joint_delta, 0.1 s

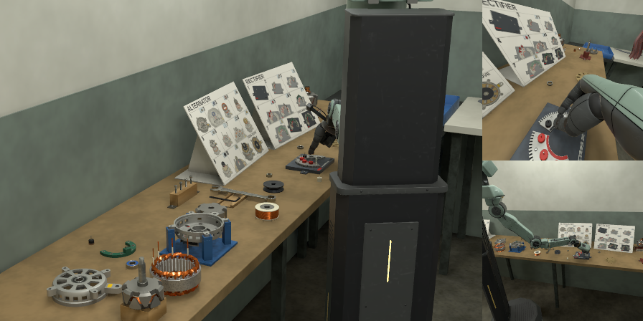R joints 5 34 58 10 -47 28, 846 3 55, 23 42 -88, 89 -45 1, 4, tips 20 39 149, 22 69 150, 8 54 76, -13 52 68. Torso joints 725. Base. Camera -1744 479 884, 95 -8 -32, -8 -100 0

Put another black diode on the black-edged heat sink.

R499502484498519504496t501508498i501493498m500500500r500500500 B500500500
